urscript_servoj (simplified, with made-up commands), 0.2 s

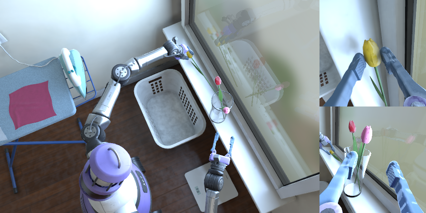R joints 54 28 -52 103 -146 20 28, 604 2 266, 65 76 8, 76 -64 -5, 54. L joints 90 50 -107 43 -76 44 -94, 702 585 63, 57 7 -82, 81 9 58, 28. Torso joints 11. Camera 275 -249 1578, 8 37 -93, 92 -39 -7
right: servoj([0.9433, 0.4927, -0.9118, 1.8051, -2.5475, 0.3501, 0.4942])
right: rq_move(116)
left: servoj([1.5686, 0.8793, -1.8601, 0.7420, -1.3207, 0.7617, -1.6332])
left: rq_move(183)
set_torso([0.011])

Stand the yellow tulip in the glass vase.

left: servoj([1.5739, 0.8833, -1.8603, 0.7479, -1.3226, 0.7654, -1.6309])
left: rq_move(188)
